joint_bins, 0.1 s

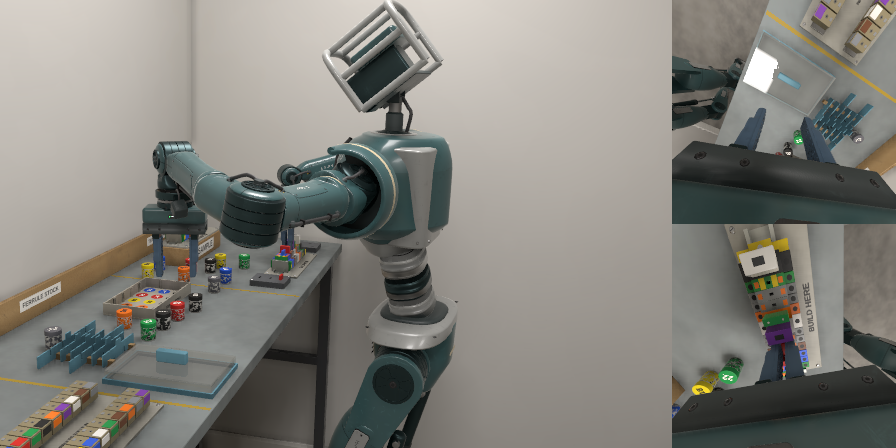R joints 94 67 -109 105 -92 74 -62, 427 -345 945, 0 1 -100, -99 -17 0, 6. L joints 125 87 -115 125 -82 98 -26, 327 370 1080, -1 0 -100, 90 43 -1, 50. Torso joints 458. Base. Camera -358 1384 1457, 34 -91 -23, -93 -35 4

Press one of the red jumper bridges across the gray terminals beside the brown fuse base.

128 128 128 128 128 128 128 39 128 128 128 128 128 128 128 115 128 128 128 128
